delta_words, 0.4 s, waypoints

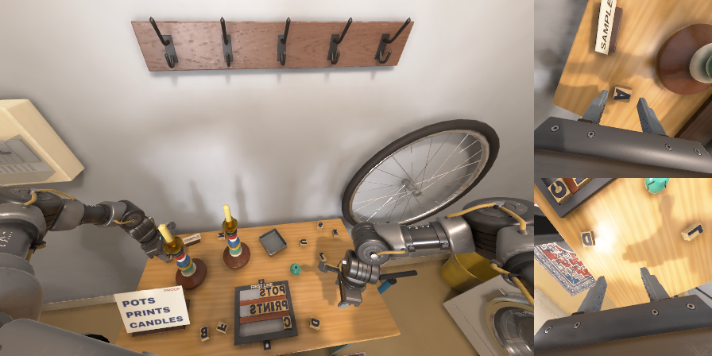R 251 705 217, 0 100 0, 16 0 99, 60. L -445 771 396, 9 99 4, 39 0 -92, 52. Base. Camera 827, 0 65 76, 100 0 0

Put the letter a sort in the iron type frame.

R right 0 L left 1 down 29 tipaway 0 B500500500
